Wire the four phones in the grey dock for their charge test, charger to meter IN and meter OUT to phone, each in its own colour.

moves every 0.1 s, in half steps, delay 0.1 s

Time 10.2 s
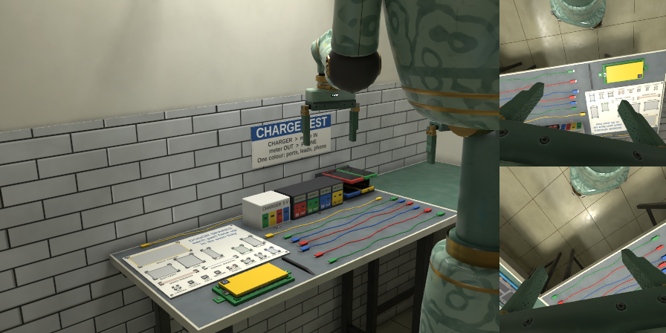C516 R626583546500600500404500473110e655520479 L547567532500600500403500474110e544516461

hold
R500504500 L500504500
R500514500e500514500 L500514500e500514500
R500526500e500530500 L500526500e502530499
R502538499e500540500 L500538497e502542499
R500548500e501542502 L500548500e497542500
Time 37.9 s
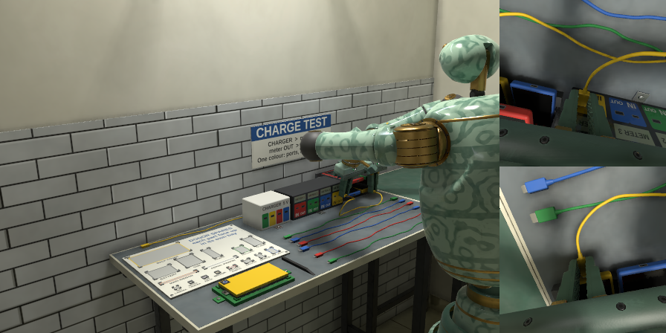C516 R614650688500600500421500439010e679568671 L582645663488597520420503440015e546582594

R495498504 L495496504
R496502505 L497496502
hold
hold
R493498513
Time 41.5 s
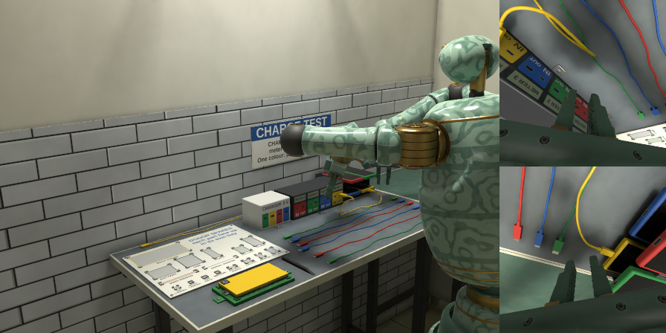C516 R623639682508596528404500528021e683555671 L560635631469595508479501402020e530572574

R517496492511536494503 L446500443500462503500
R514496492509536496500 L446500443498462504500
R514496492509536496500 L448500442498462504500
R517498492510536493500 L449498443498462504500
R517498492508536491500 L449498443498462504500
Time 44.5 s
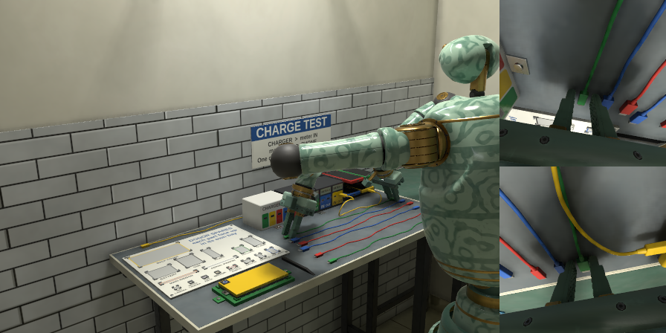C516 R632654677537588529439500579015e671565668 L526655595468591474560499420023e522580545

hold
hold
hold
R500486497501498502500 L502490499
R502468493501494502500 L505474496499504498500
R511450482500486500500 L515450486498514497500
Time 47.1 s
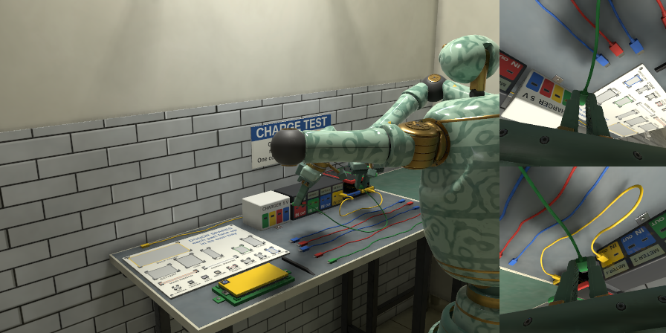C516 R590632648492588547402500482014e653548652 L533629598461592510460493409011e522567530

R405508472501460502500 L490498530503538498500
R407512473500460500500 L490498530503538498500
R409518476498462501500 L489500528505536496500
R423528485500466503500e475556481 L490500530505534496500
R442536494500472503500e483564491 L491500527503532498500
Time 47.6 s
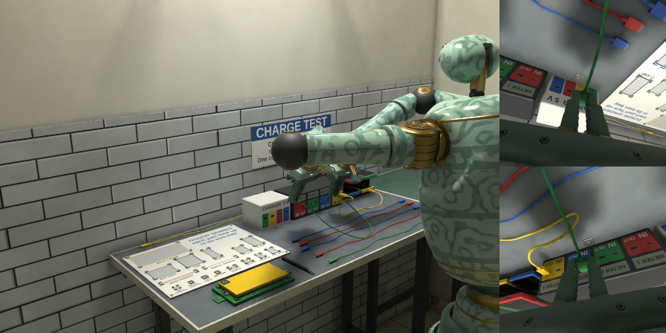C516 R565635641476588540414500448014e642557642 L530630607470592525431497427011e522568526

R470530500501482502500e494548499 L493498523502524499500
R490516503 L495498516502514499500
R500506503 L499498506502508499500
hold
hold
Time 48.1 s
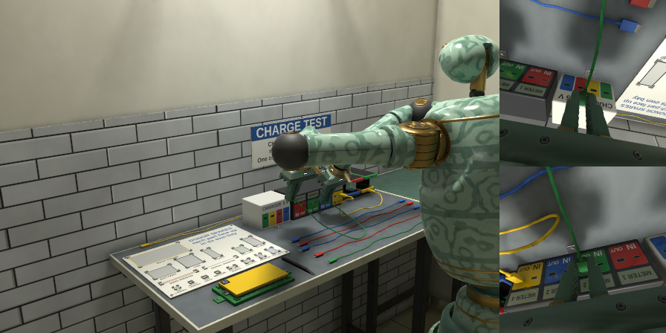C516 R559641641471588538421500439014e640567641 L529630611476592531420500440011e522569525

hold
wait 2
R500508503
R498516504
R498516504
R496510505
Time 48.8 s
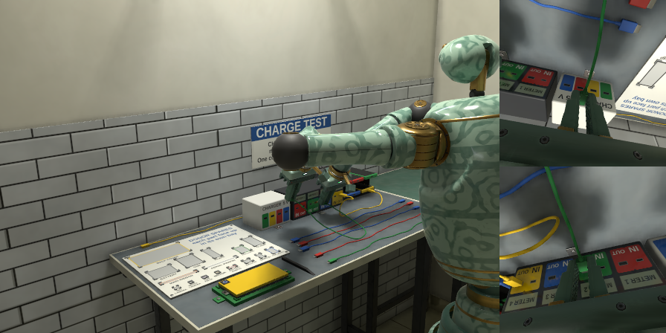C516 R559643642471588538420500439014e640568641 L529630611476592531420500440011e522569525

R495504506
R495502506
R493500510
R490498513
R486498518
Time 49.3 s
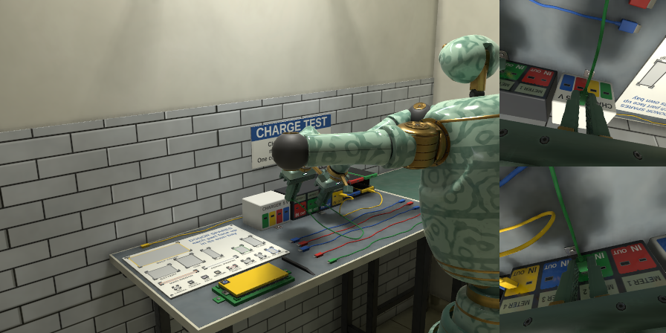C516 R558644644471588538421500439014e639570640 L529629611476592531420500440011e522569525

R483498523e498518497
R484500522
hold
hold
hold
R496500508
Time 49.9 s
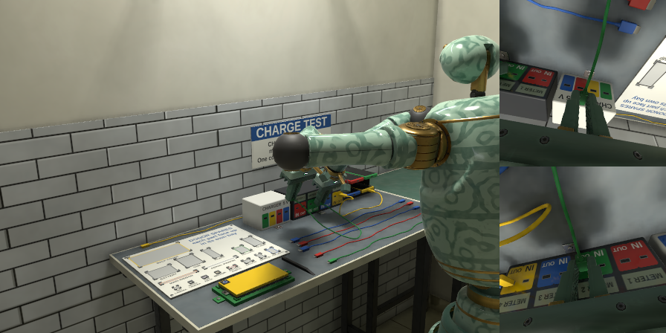C516 R556644645472589537420500439014e638573639 L529629611476592531420500440011e522569525

R501498502
R503498500 L500500503
R502498499501500502510
R502498499500500500505
hold
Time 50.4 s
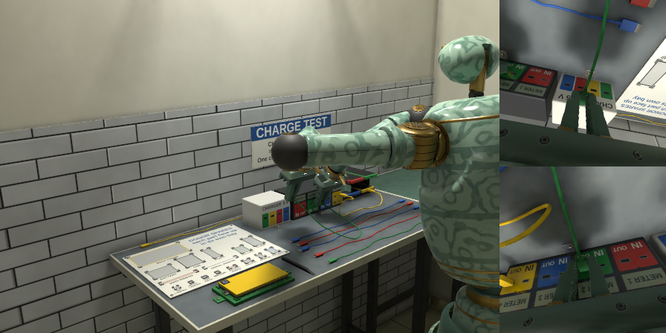C516 R556644645471588538421500439017e639572640 L528630611476592531420500440011e522569525

hold
R502498499
R503494498
R505484494500502500500
R515462486500508500500
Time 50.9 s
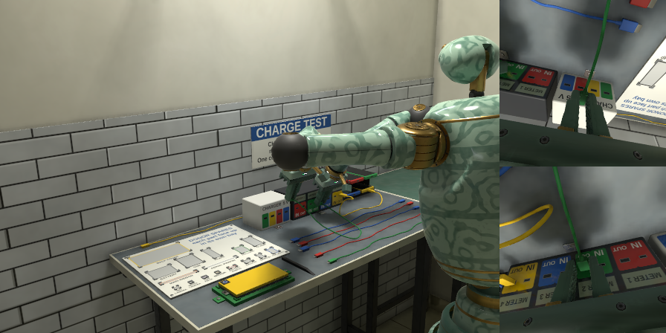C516 R557644645471588538421500439019e639571640 L529630611476592531420500440011e522569525

R529444483497516500500
R559442488497528500500
R586452497496536498500
R604470511495538496500
R609486520495538496500
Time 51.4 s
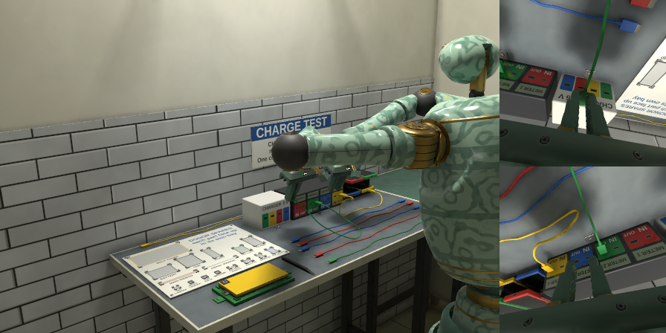C516 R571631642480589541409499458019e644559645 L529630611476592531420500440011e522569525

R611496524495540496500
R612500525495540496500e556488550 L503498500
R612500525495540496500 L514498509
R612500525494540499500 L531500524
R611500526494540499500 L555500546
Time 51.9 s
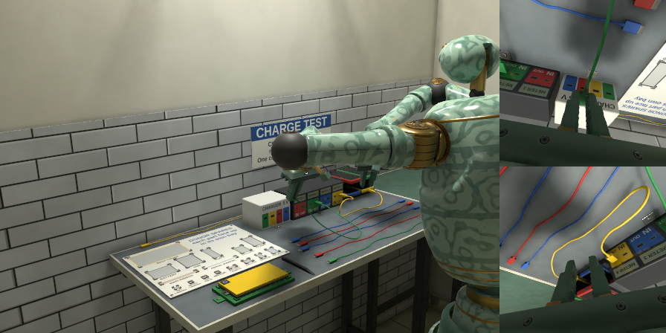C516 R601630648496591540400499493019e659552658 L531629613476592531420500440011e522569526

R611502526493540498500 L574500561
R611502526494540499500 L583500570
R612500525494538499500 L587498572
R612500525494538499500 L587498572
R611500526494540499500 L586498570
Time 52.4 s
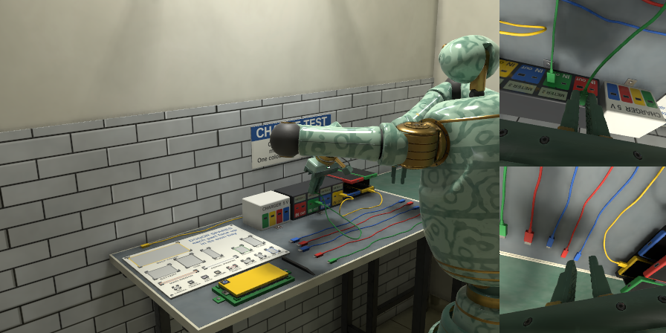C516 R630630654509594534404498528019e680550669 L551630630475592531420499439011e522567552

R609500525496540501500 L586498570
R611500524496540501500 L587498572
R612500525496538501500 L587498572
R612500525496538501500e622514498 L586498570
R611500524496540501500e627520489 L586500570
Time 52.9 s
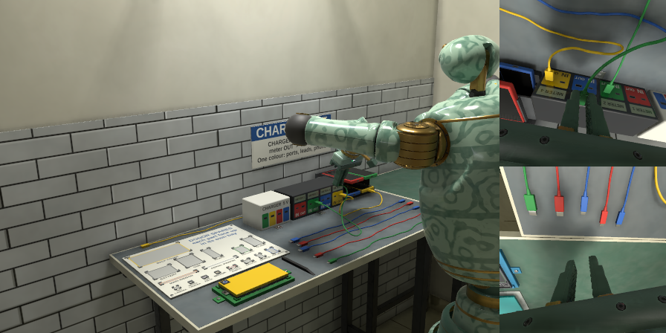C516 R660630660517595526420498560019e708551673 L575630649475592531420499439011e534566581

R607500522497538502503e625516475 L586500570
R586500517498528501500e598510473 L586498570
R558500511498518501500e564508479 L586496570503500500500
R529500505499510498500e533508490 L583500570
R510500503 L582500571
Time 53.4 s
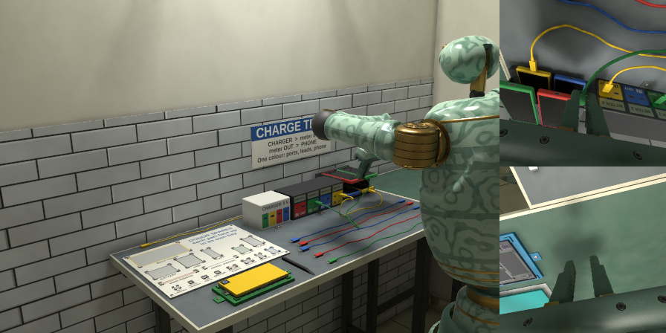C516 R681630664521596518437499578022e737555667 L597630666475592531421499439011e556568603

L582502571
R502498499 L579504571
L559512561
L534520547
L510518530
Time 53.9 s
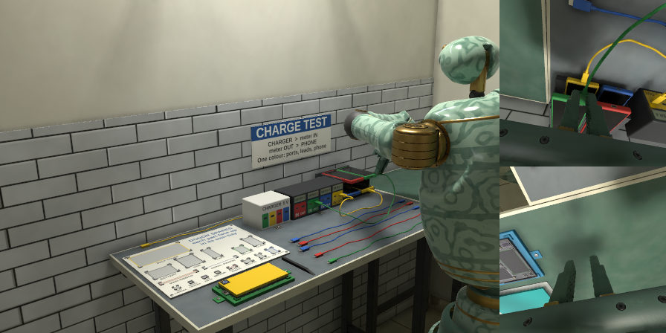C516 R682630665522596518439499579022e738555667 L619632685475592531421499439011e582571615

L497510512
L495504504
hold
hold
hold
hold
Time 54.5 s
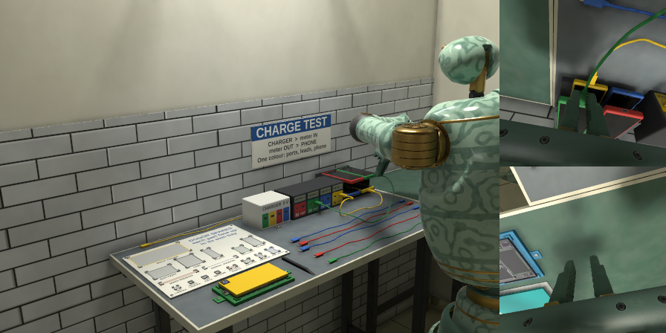C516 R682630665522596518439499579022e738555667 L619634688475592532421499439011e587573616

L497506500
L496514501
L497514502
L497510502
L497504502
L495500506
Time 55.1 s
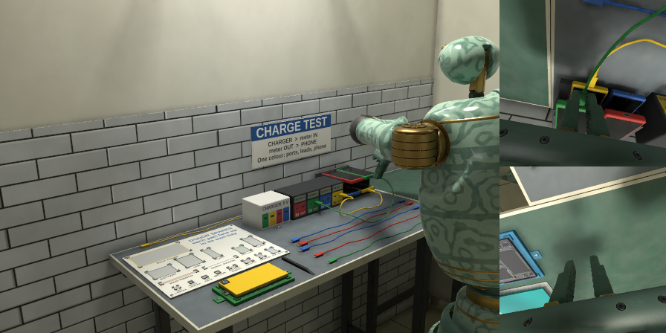C516 R682630665522596518439499579022e738555667 L619637689475592532421499439011e587575616

L492500509
L490500510
L487498515
L481498522
hold
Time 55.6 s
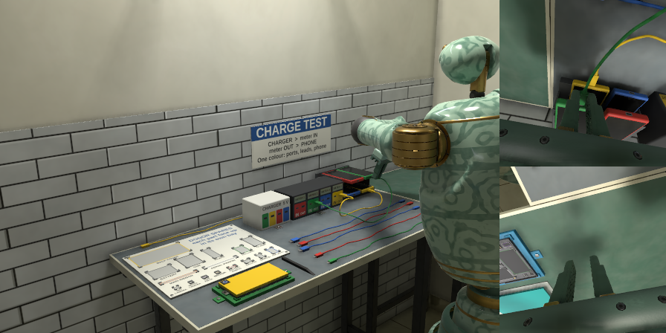C516 R682630664522596518439499579022e738555667 L618637690476592530420499439011e588575616

hold
L490498507
L495498504
hold
L494498502
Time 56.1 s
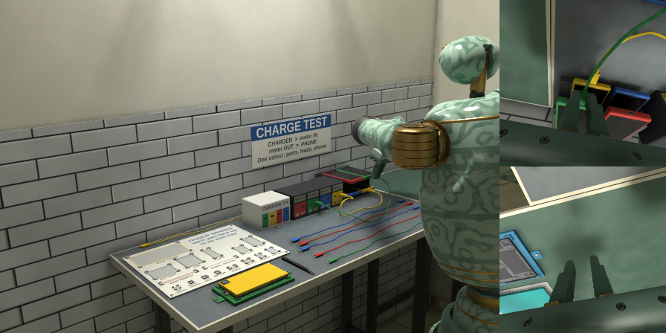C516 R682630664522596518439499579022e738555667 L617637691476592530420499440011e589575616

hold
hold
L496498501501498502510
L497498500501498502505
hold
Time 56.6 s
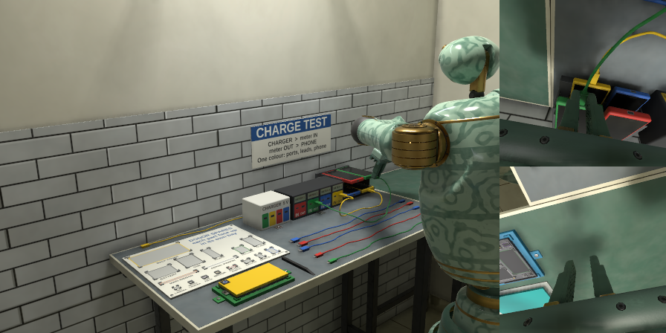C516 R682630665522596518439499579022e738555667 L617637691475592531421499439016e588575616

L503498498
L505496496
L507490492e499500498
L511474482500496500500
L513460465500488500500
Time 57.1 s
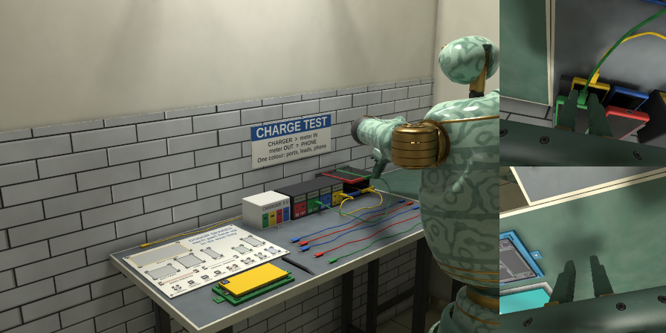C516 R682630665522596518439499579022e738555667 L617636690475592531421499439016e588575616

L490462440499478498500
L455470418498468497500
L434484410498464497503
R497498500 L425494409496462498500e413490465
R491490502 L422498411495462496500
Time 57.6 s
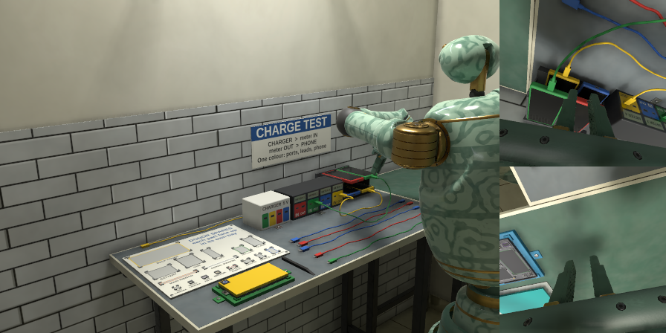C516 R682630665522596518439499579022e738555667 L611628674470592525436500423019e574567612

R477484503 L420500412495462496500
R445484504 L420500412498462497500
R415492507498500501500 L420500412498462497500
R397496510 L420500412498462497500e426504439
R393498511 L420500412498462497503e429508433
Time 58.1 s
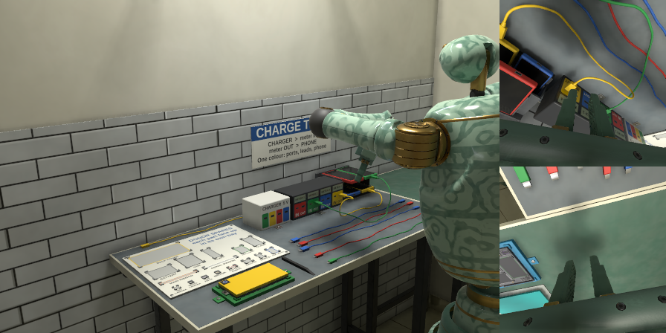C516 R671628666521596517439499579022e726553671 L589628651467593512465500406019e552566600

R393504511 L422500411498462497500
R396512509500500503500 L422500411498464497500
R406530509 L422500411498464497500
R423548508 L423500413498462497500
R455550507 L423500413498462497500
